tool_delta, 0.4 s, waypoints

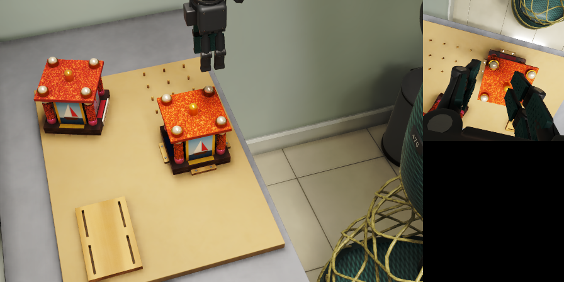R -4 820 944, 0 100 -1, 25 -1 -97, 50. Camera 1077, 0 76 65, 100 0 0

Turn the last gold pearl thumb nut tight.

R499501497500501500500
